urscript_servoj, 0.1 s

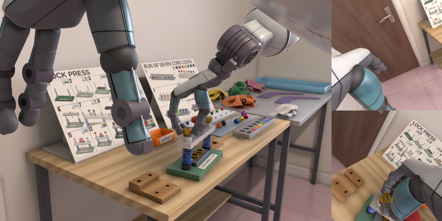R joints 162 44 -122 123 69 -59 79, 711 -106 139, 0 0 -100, 99 10 0, 19, tips 20 38 153, 34 79 154, 8 76 154. L joints 133 85 -63 123 86 -88 37, 598 427 307, 0 0 -100, -100 0 0, 119, tips 22 14 152, 30 -130 154, 6 -130 154. Torso joints 267. Base. Camera 396 625 387, 45 -86 -24, -88 -47 2
servoj([2.8220, 0.7646, -2.1361, 2.1403, 1.2075, -1.0365, 1.3856]) # right
rq_move(215) # right
set_thumb([0.020, 0.038, 0.153]) # right
set_index([0.034, 0.079, 0.154]) # right
set_middle([0.008, 0.076, 0.154]) # right
servoj([2.3131, 1.4847, -1.0971, 2.1382, 1.4954, -1.5372, 0.6444]) # left
rq_move(0) # left
set_thumb([0.022, 0.014, 0.152]) # left
set_index([0.030, -0.130, 0.154]) # left
set_middle([0.006, -0.130, 0.154]) # left
set_torso([0.267])
set_base([0.000, 0.000, 0.0000])

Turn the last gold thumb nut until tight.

servoj([2.7506, 0.6656, -2.0414, 2.1222, 1.2171, -1.3796, 1.8260]) # right
rq_move(246) # right
set_thumb([0.026, 0.055, 0.148]) # right
set_index([0.033, 0.069, 0.152]) # right
set_middle([0.009, 0.069, 0.151]) # right
servoj([2.3098, 1.4894, -1.0994, 2.1377, 1.4958, -1.5308, 0.6412]) # left
set_torso([0.268])
set_base([0.000, 0.000, 0.0006])
